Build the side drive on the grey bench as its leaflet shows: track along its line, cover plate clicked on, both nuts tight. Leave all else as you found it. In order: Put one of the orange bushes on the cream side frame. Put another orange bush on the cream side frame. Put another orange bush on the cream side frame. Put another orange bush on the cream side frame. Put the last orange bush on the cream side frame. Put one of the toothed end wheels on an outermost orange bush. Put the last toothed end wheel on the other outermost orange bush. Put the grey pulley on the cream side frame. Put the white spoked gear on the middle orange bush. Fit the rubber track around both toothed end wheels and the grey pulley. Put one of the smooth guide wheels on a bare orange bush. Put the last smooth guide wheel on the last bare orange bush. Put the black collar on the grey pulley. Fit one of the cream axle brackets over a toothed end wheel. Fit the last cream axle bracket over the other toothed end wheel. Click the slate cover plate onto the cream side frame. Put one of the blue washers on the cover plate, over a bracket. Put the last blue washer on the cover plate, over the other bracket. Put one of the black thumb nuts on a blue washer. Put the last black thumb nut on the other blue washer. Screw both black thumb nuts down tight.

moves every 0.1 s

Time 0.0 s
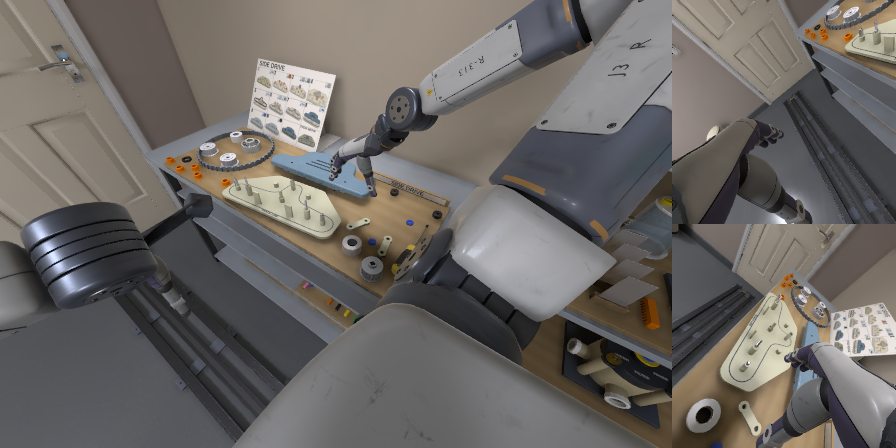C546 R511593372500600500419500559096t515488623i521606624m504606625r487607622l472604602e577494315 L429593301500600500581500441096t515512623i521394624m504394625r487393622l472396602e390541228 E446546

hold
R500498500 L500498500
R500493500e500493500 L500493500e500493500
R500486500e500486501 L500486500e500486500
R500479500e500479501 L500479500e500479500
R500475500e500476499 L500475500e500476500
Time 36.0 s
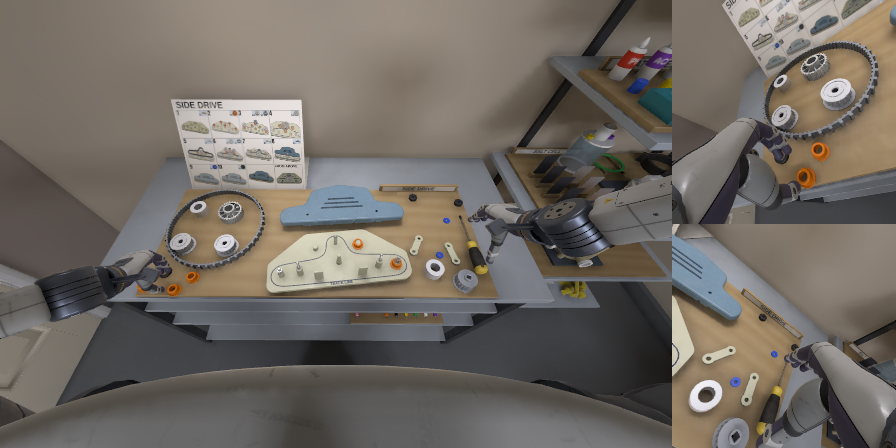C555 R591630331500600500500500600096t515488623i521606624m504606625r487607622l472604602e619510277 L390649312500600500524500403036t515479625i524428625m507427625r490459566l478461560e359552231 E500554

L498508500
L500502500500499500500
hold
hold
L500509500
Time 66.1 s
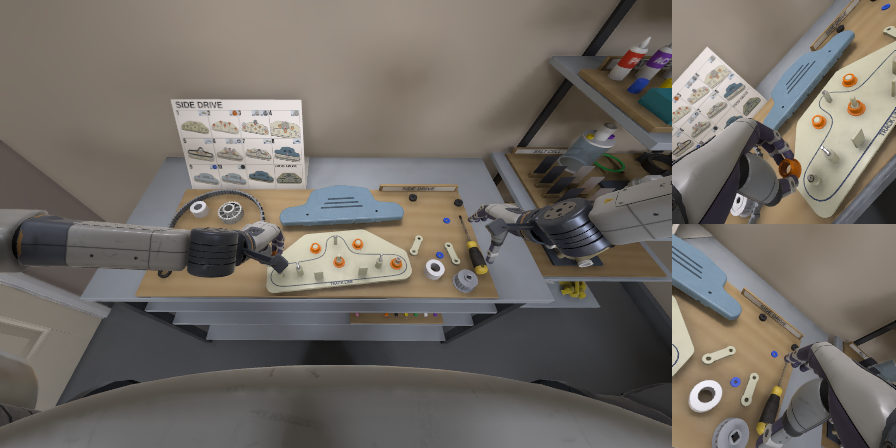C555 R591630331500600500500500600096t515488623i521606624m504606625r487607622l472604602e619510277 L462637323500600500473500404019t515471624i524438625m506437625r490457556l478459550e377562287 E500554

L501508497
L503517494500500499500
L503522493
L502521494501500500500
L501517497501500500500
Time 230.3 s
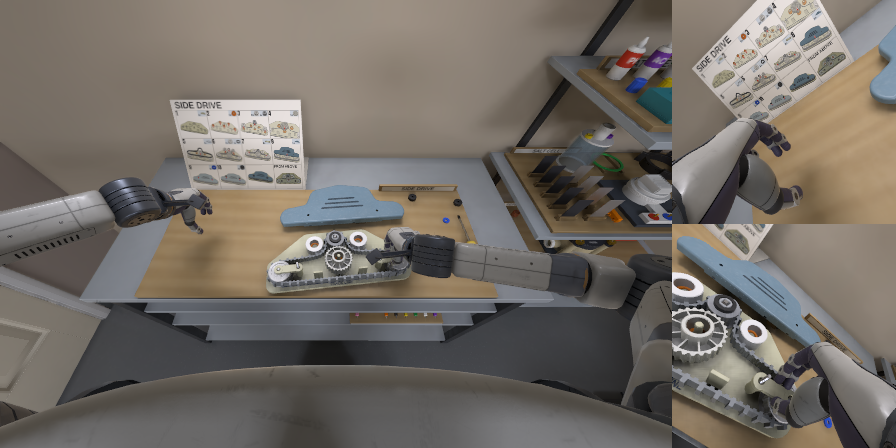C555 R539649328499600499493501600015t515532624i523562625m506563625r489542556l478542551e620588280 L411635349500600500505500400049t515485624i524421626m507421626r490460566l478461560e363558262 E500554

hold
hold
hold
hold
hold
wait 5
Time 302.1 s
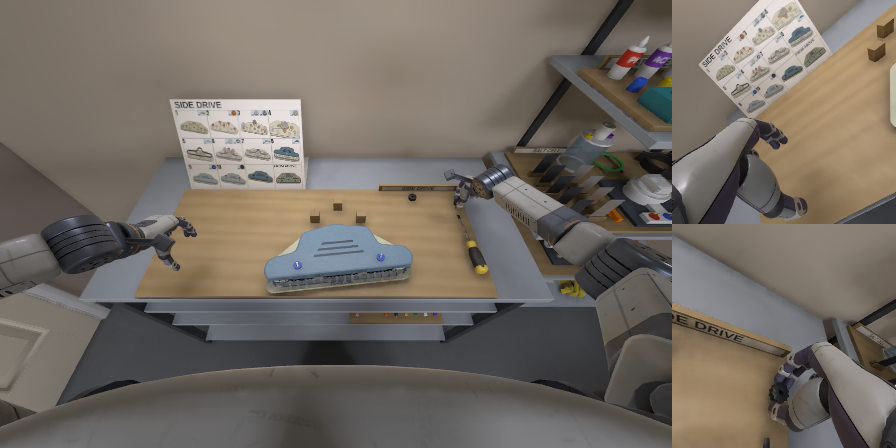C555 R607662388500600500535500594023t515526625i524564626m506564625r490540566l478539559e613590287 L408631324500600500499500400077t515499624i523408626m506407625r490460566l478461560e359553239 E500554

Rt502519495i499492498m500493497
Rr500500497l501501497
Rt502518495i499490497m500491497r500500497
Ri498489497r500500497l500500498
Rr500500497l500500498
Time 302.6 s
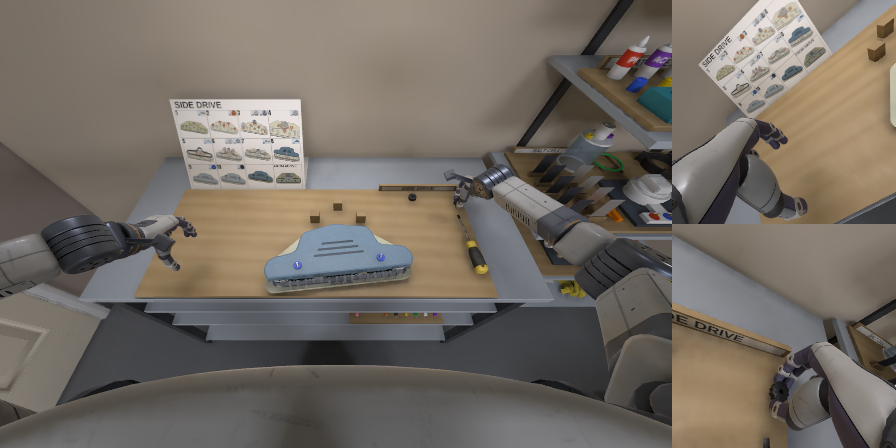C555 R607662388500600500535500594020t515528624i524563626m507563626r490540561l479540556e613590287 L408631324500600500499500400077t515499624i523408626m506407625r490460566l478461560e359553239 E500554

hold
Ri498490497r500501497l500501498
hold
R500497500r500501498l500501498
R500489500
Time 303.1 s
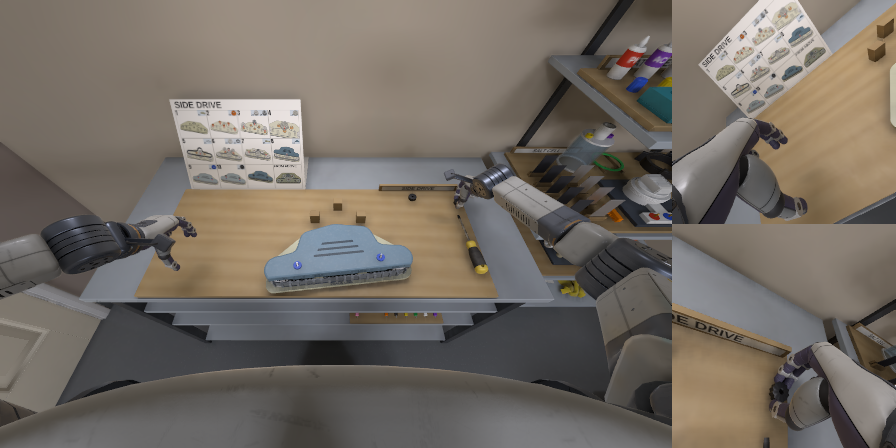C555 R607662388500600500535500594020t515528624i524563626m507563626r490541558l478541553e613590287 L408631324500600500499500400077t515499624i523408626m506407625r490460566l478461560e359553239 E500554

R497478499r500501498l500501498
R488467495500498500500e513485495
R477464489500497500500
R464473481500495500500m499491496r499502499
R454485476499494500500
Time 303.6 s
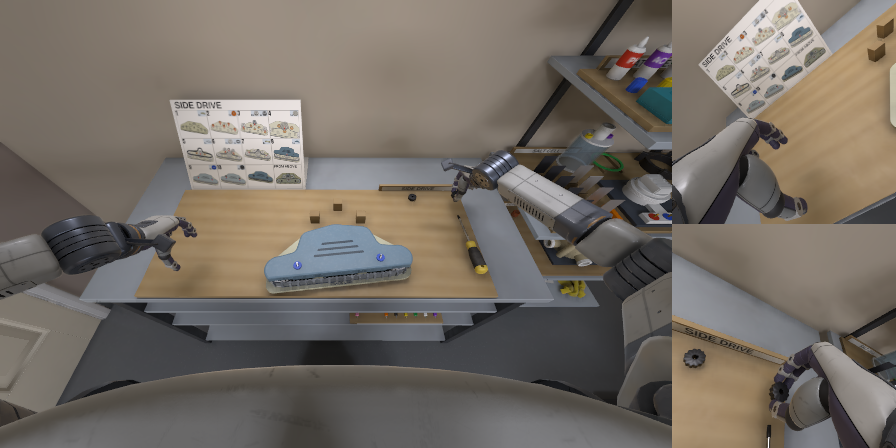C555 R596648383500600501530499595020t515528624i524563626m506563625r490543556l478542551e619585284 L408632324500600500499500400077t515499624i523408626m506407625r490460566l478461560e359553239 E500554

R450493474499493500500
R449495475499493500500
R448495474500493500500e500503498
R448495474500493501500e498503501
R449495474499493501500
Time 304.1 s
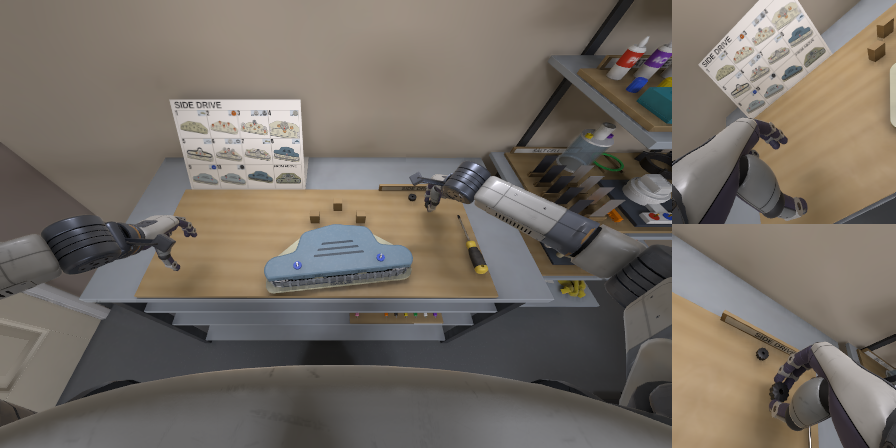C555 R571645370500600501519500598020t515528624i524563626m506563625r490543555l478542551e620586282 L408631324500600500499500400077t515499624i523408626m506407625r490460566l478461560e359553239 E500554

R449495474499493500500
R448495474499492500500
R449495474500492500500
R448494475500493500500e485509511
R449494475500493500500e482509513
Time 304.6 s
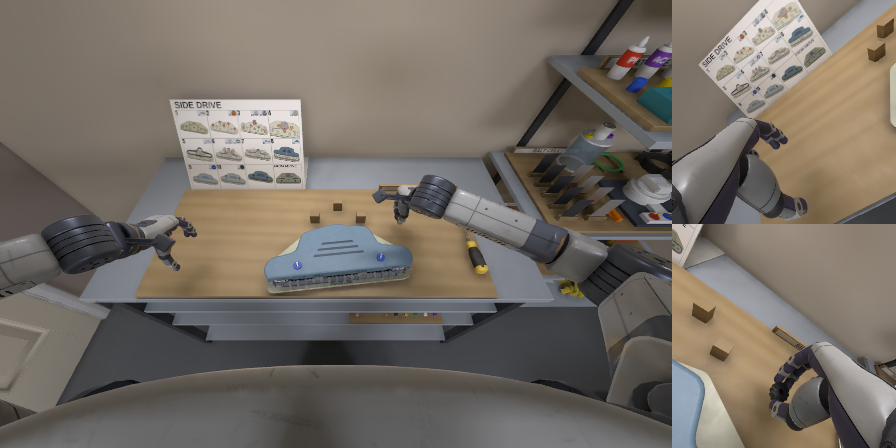C555 R545642357500600500506500600020t515528624i524563626m506563625r490543555l478542551e614591285 L408631324500600500499500400077t515499624i523408626m506407625r490460566l478461560e359553239 E500554

R450494475500493500500e480509514
R449495474499493500500e477511514
R449495474499493500500e474512515
R449495475500493500500e471512515
R449495475500493500500e469512515
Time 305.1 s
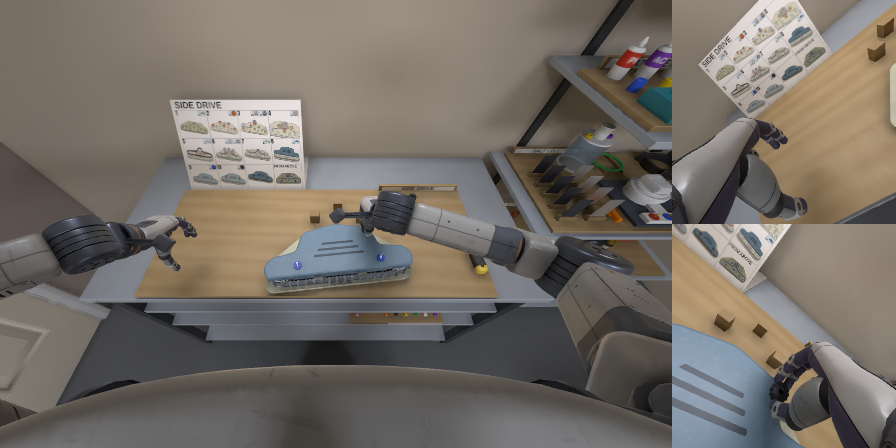C555 R522640346500600500495500600020t515528624i524563626m506563625r490543555l478542551e602597293 L408632324500600500499500400077t515499624i523408626m506407625r490460566l478461560e359553239 E500554

R449494474500493501500e465511516
R449494474499493501500e463511515
R449494474499493500500e460510514
R449495474500493500500e457509512
R451495475500493500500e457507511
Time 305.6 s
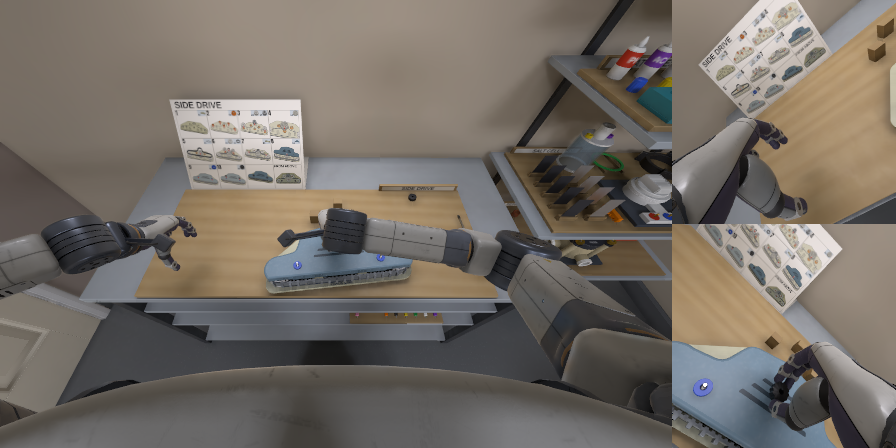C555 R494637332500600500482500598020t515528624i524563626m506563625r490543555l478542551e583602300 L408631324500600500499500400077t515499624i523408626m506407625r490460566l478461560e359553239 E500554

R454495476500494500500e459506509
R459495480500495500500e462504507
R468497484500496500500
R478498489500497500500
R489499494
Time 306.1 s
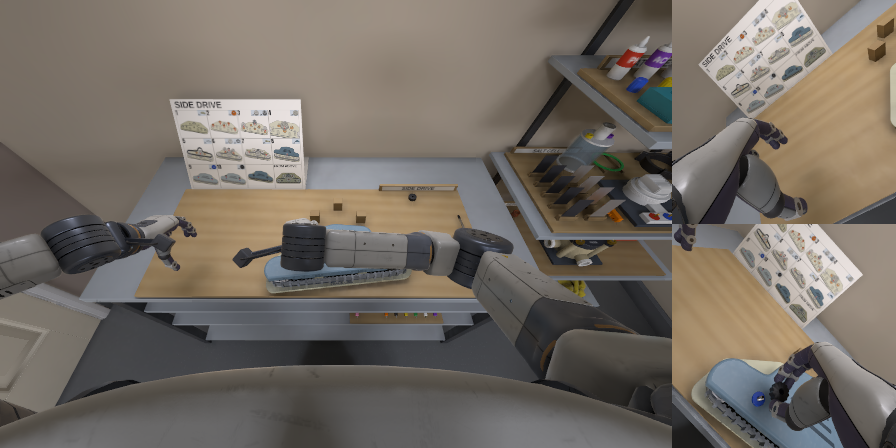C555 R477635323500600500475500597020t515528624i524563626m506563625r490543555l478542551e566604303 L408631324500600500499500400077t515499624i523408626m506407625r490460566l478461560e359553239 E500554

hold
hold
hold
hold
R500501500
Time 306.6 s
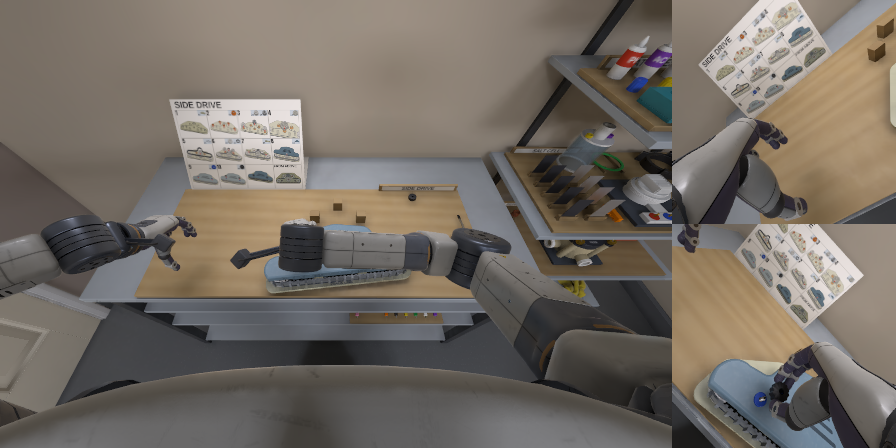C555 R477635323500600500475500597020t515528624i524563626m506563625r490543555l478542551e565604303 L408631324500600500499500400077t515499624i523408626m506407625r490460566l478461560e359553239 E500554

R499507497500499501500
R498513494
R498514495t501518495m500492497
R498512498
R499510500
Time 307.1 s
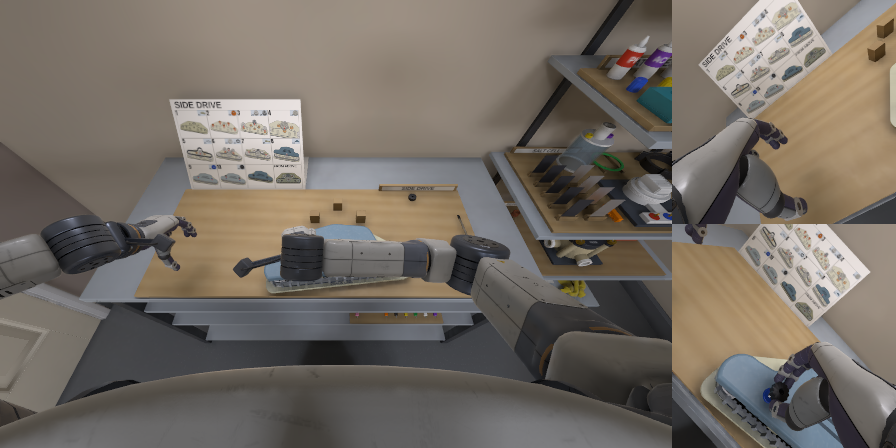C555 R476640322499600500474500597020t515528624i524563626m506563625r490543555l478542551e565606301 L408631324500600500499500400077t515499624i523408626m506407625r490460566l478461560e359553239 E500554

R500509500
R500506500
hold
hold
hold
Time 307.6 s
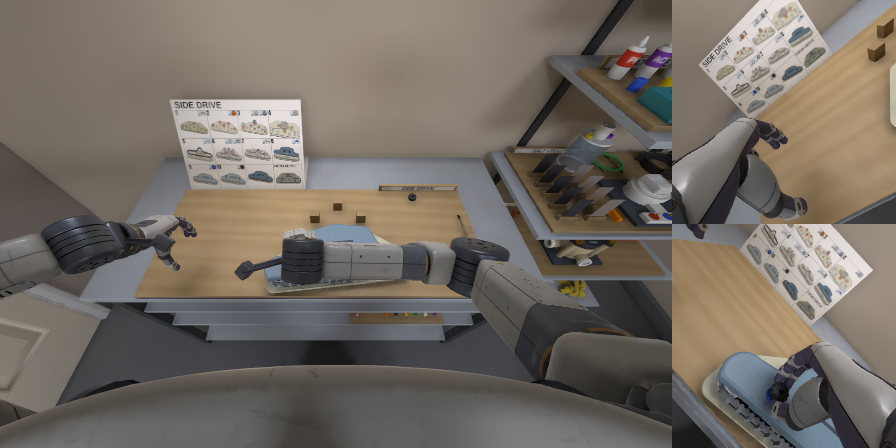C555 R476642322499600500474500597020t515528624i524563626m506563625r490543555l478542551e566607300 L408631324500600500499500400077t515499624i523408626m506407625r490460566l478461560e359553239 E500554

Rt500510497i499495498m500496498
Rt500501500i500499500m500499500
Rt500498500i500502500m500502500
Rt500496500i500504500m500504500
Rt500492500i500511500m500510500r500499502l500499501
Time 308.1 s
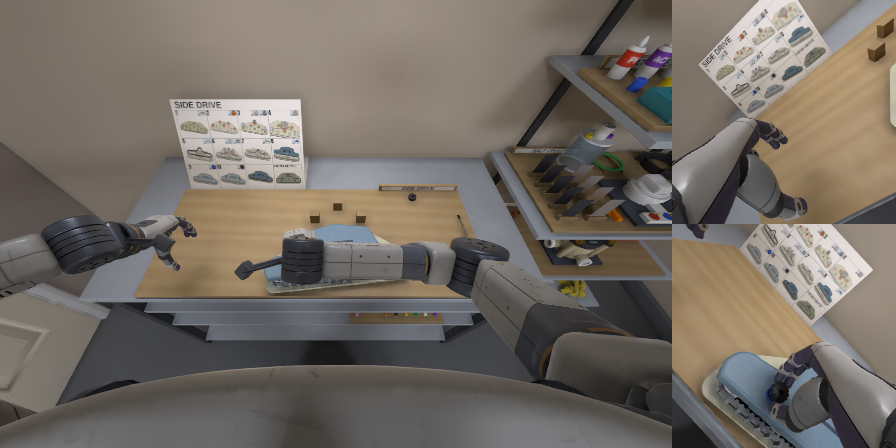C555 R476642322499600500474500597027t515524625i524566626m506566625r490543555l478542551e566607300 L408631324500600500499500400077t515499624i523408626m506407625r490460566l478461560e359553239 E500554

Rt500492500i500510500m500510500r500498504l501498503
Rt500496500i500506500r501497505l501498506
Rt500500499m500502500r500499506l500499504
Rt500501500r500499503l500500502
Rt500501500i500499500r500500502l500500502
